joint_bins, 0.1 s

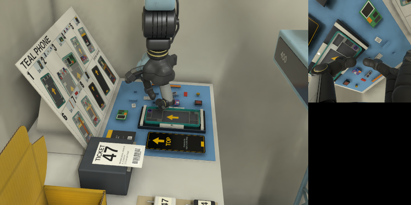R joints 23 44 -7 133 60 -3 -30, 447 -270 39, 1 -16 -99, 52 -84 14, 15, tips 0 -20 158, 30 123 159, 0 18 161, -30 123 159. Torso joints 584. Camera 475 609 618, -2 -83 -55, -100 1 2

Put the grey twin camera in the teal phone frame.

136 127 134 129 111 125 127 26 128 128 128 128 128 128 128 128 128 128 128 128 128
